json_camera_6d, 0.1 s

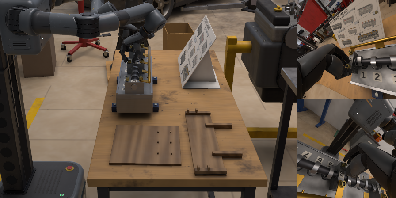R -86 -184 1882, -8 88 47, -98 -16 13, 20, tips 17 29 123, 25 65 124, 6 65 124, -13 40 67. L -88 -277 2067, 5 88 48, -83 31 -47, 20, tips 17 -28 123, 25 -65 125, 6 -65 124, -13 -40 66. Base. Camera 865, 0 -89 -45
{"right": {"position": [-0.086, -0.184, 1.882], "rotation": [-0.190, 0.449, -0.873, -0.978, -0.161, 0.130], "gripper": 0.020, "thumb": [0.017, 0.029, 0.123], "index": [0.025, 0.065, 0.124], "middle": [0.006, 0.065, 0.124], "ring": [-0.013, 0.040, 0.067]}, "left": {"position": [-0.088, -0.277, 2.067], "rotation": [0.559, 0.371, -0.742, -0.828, 0.306, -0.470], "gripper": 0.020, "thumb": [0.017, -0.028, 0.123], "index": [0.025, -0.065, 0.125], "middle": [0.006, -0.065, 0.124], "ring": [-0.013, -0.040, 0.066]}, "base": [0.000, 0.000, 0.000]}

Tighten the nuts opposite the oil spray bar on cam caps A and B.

{"right": {"position": [-0.086, -0.184, 1.881], "rotation": [-0.180, 0.438, -0.881, -0.981, -0.147, 0.127], "gripper": 0.019, "thumb": [0.017, 0.028, 0.123], "index": [0.025, 0.064, 0.124], "middle": [0.006, 0.066, 0.124], "ring": [-0.013, 0.040, 0.067]}, "left": {"position": [-0.089, -0.278, 2.066], "rotation": [0.573, 0.370, -0.731, -0.818, 0.311, -0.483], "gripper": 0.020, "thumb": [0.017, -0.029, 0.123], "index": [0.026, -0.065, 0.124], "middle": [0.006, -0.064, 0.124], "ring": [-0.013, -0.040, 0.066]}, "base": [0.000, 0.000, 0.000]}
